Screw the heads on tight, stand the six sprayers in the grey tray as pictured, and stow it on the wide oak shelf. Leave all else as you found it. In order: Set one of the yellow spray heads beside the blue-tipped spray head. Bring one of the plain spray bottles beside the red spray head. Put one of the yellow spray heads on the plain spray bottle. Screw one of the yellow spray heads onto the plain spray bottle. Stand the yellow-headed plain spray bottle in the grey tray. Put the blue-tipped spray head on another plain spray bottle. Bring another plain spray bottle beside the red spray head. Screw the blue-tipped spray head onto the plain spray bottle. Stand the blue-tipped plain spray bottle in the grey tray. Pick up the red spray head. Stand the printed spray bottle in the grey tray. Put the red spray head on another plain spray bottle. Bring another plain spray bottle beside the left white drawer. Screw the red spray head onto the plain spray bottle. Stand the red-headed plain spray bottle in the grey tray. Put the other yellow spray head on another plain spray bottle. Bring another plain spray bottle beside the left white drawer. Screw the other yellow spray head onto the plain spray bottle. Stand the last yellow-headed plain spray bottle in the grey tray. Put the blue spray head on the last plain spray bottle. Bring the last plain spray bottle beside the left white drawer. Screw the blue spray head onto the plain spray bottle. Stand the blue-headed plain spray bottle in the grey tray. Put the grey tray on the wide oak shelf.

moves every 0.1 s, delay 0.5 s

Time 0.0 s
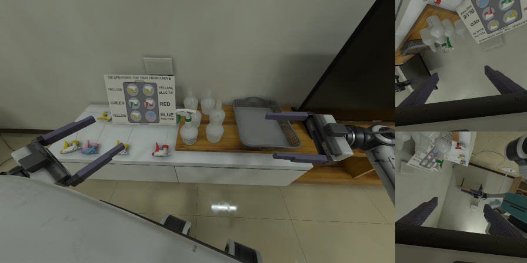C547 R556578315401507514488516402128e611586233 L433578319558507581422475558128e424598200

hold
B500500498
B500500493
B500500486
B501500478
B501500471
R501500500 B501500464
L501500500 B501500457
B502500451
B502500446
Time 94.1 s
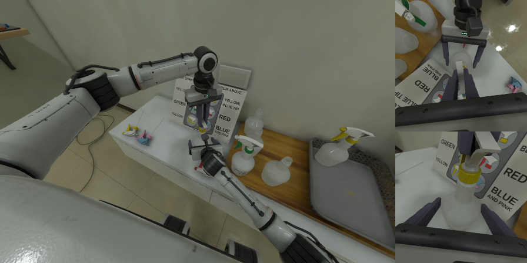C547 R507642359488556582599500515110e561605244 L507608355500600500418500443015e439547323

L500501499500447499500
L500500500500447500500
L500499500499448500500e502501500
L500500500499448500500
L499500500500447500500
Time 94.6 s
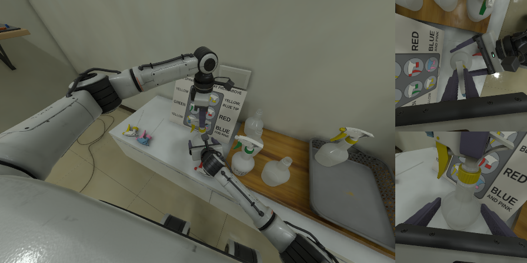C547 R507642359488556582599500515110e561606244 L507608355500600500503500400015e439549323

L500500500500447500500
L500499500500448499500
L500500499500448500500e501502500
L500500500500447500500
L501499500500447500500
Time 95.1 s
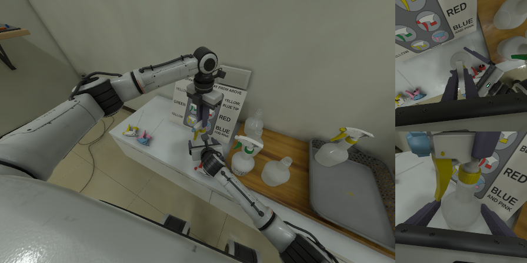C547 R507642359488556582599500515110e561606244 L507608354500600500586500449015e440551323

L500500500500448499500
L500500500500448499500e500505499
L499500500500447500500
L500500500500449500500
L500501500500458500500
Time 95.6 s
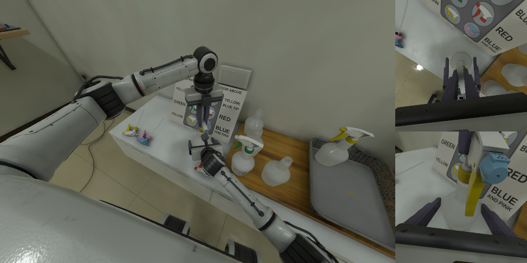C547 R507642359488556582599500515110e561606244 L507608354500600500589500545015e441553322

L500502500500468500500e500500500
L500501500500482500500
hold
L500500500
hold
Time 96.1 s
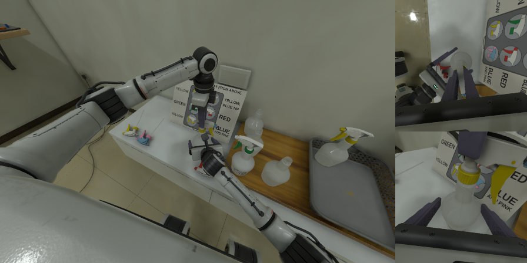C547 R507642359488556582599500515110e561606244 L507608354500600500511500599015e442557321

R500500500500500500471
hold
hold
hold
hold
hold
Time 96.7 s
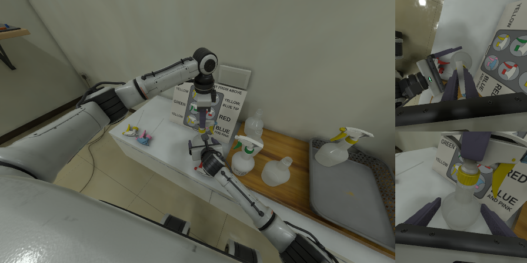C547 R507642359488556582599500515110e561606244 L507608355500600500501500600015e441556322

L500500500500502500500
L500500500500512500500
L500500500500525500500
L500500500500538500500
L500500500500548500500
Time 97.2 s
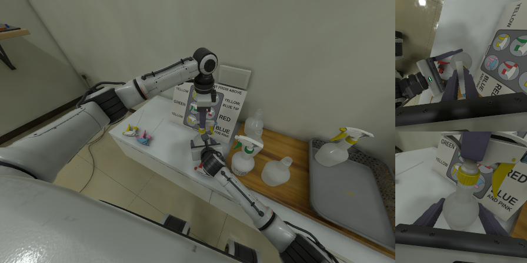C547 R507642359488556582599500515088e561606244 L507608355500600500501500600015e441556322

L500500500500552500500
L500500500500553500500
L500500500500553500500e499492502
L500500500500553500500
L500500500500552500500
